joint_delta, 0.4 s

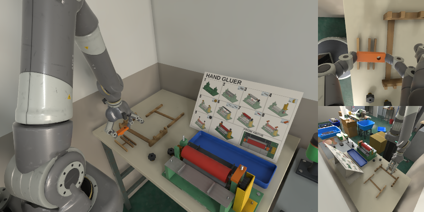R joints -18 25 14 129 -7 20 36, 438 249 932, 9 16 -98, 98 -16 7, 59, tips 0 -42 176, 30 102 173, 0 40 178, -30 104 172. Torso joints 818. Base. Camera 16 -368 1518, 64 54 -55, 59 -80 -10

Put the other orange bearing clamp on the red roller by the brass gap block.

R558395476558476489448485t500528492i500495503m500458485r500495502 B500500500
